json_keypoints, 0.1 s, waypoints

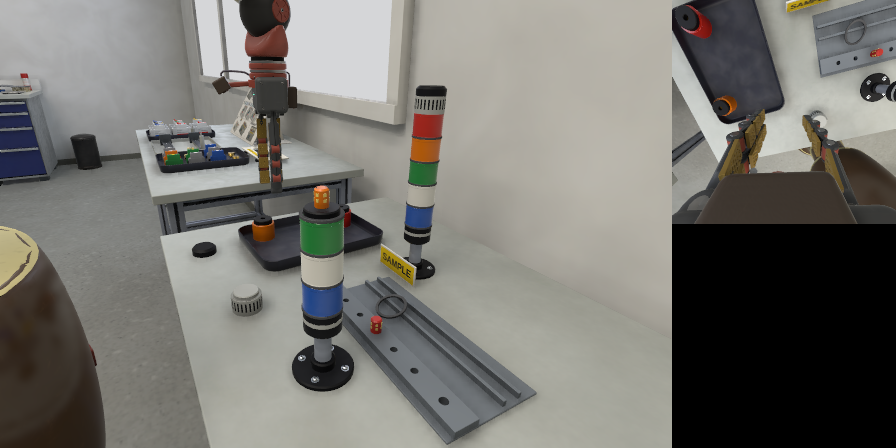R 560 -13 206, -1 0 -100, -56 -83 1, 60. Camera 93 -549 405, 71 58 -39, 63 -77 1
{"arm": {"points": [561.9, -12.2, 326.2, 582.7, 20.6, 205.7, 537.7, -46.1, 206.6]}}

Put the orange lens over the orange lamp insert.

{"arm": {"points": [587.9, 33.8, 298.4, 609.9, 67.7, 178.5, 564.8, 1.1, 178.3]}}
